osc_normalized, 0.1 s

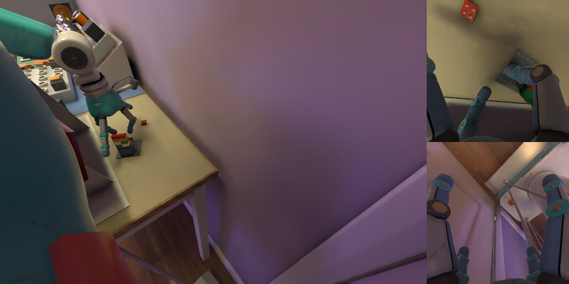R 122 -223 670, -1 0 -100, 0 100 0, 126, tips 0 -73 123, 72 0 123, 0 72 123, -72 0 123. L 208 524 842, 7 -3 -100, 73 -67 8, 30, tips 0 22 123, 96 0 108, 0 -22 123, -96 0 108. Base. Head 47 45. Camera 132 58 1187, 48 52 -71, 73 -68 0

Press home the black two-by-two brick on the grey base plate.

[0.000, 0.000, 0.000, 0.000, 0.000, 0.000, -1.00, 0.000, 0.000, 0.000, 0.000, 0.000, 0.000, 0.000, 0.000, 0.000, 0.000, 0.000, 0.000, 0.004, 0.006, 0.003, 0.001, 0.000, -0.108, 0.51, 0.000, 0.000, 0.000, 0.000, 0.000, 0.000, 0.000, 0.000, 0.000, 0.000, 0.000, 0.000, 0.000, 0.000, 0.000, 0.000, 0.000]
